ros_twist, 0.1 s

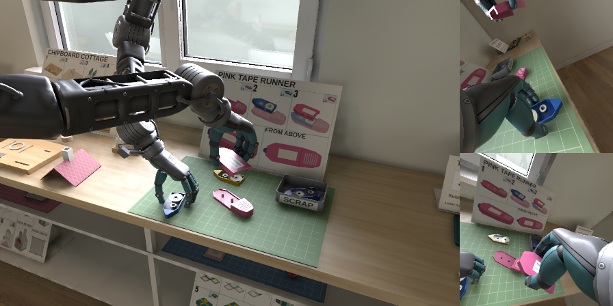R 325 -57 204, -9 6 -99, 47 88 1, 45, tips 16 14 124, 21 74 125, 4 74 125, -12 73 121. L 163 -37 19, 2 -10 -99, -98 -19 0, 56, tips 15 -11 124, 21 -82 126, 4 -82 125, -13 -83 121. Base. Camera 572 -697 593, -31 82 -48, 93 37 2

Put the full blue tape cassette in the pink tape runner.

right_twist: {linear: {x: 0.000, y: 0.000, z: 0.000}, angular: {x: 0.00, y: 0.00, z: 0.00}}
right_gripper: {position: 0.030}
right_thumb: {thumb_x: 0.000, thumb_y: 0.000, thumb_z: 0.000}
right_index: {index_x: 0.000, index_y: 0.000, index_z: 0.000}
right_middle: {middle_x: 0.000, middle_y: 0.000, middle_z: 0.000}
right_ring: {ring_x: 0.000, ring_y: 0.000, ring_z: 0.000}
left_twist: {linear: {x: -0.001, y: 0.001, z: -0.007}, angular: {x: 0.00, y: 0.00, z: 0.00}}
left_gripper: {position: 0.047}
left_thumb: {thumb_x: 0.000, thumb_y: -0.025, thumb_z: 0.000}
left_index: {index_x: 0.000, index_y: 0.026, index_z: 0.000}
left_middle: {middle_x: 0.000, middle_y: 0.024, middle_z: 0.000}
left_ring: {ring_x: 0.000, ring_y: 0.026, ring_z: 0.000}
cmd_vel: {linear: {x: 0.000, y: 0.000}, angular: {z: 0.00}}
